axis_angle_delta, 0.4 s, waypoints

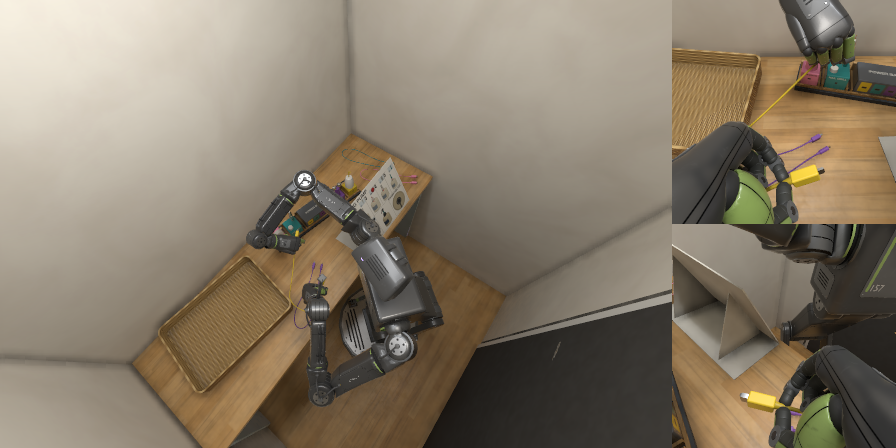R 327 -315 238, -18 -40 -90, -87 48 -4, 0, tips 18 37 106, 19 51 107, 7 45 63, -10 42 56, -22 42 51. L 266 -81 242, -48 -30 -82, -79 55 26, 0, tips 17 -38 105, 19 -52 107, 7 -45 63, -10 -42 56, -22 -42 51. Base. Camera 201 269 1449, -4 -45 -89, -97 23 -7

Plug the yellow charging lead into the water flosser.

right position: 0.1 0.2 0.0; rotation: -0.59 0.76 0.27 0.1; gripper: 0.0; thumb: 0.2 1.4 -0.8; index: 0.3 -1.3 -0.9; middle: 0.0 0.0 0.0; ring: 0.0 0.0 0.1; little: 0.0 0.0 0.0
left position: 0.1 0.1 0.0; rotation: -0.73 0.51 0.45 0.1; thumb: 0.2 -1.4 -0.8; index: 0.3 1.3 -0.9; middle: 0.0 0.0 0.0; ring: 0.0 0.0 0.0; little: 0.0 0.0 0.0
base: -2.3 -2.6 -6.0
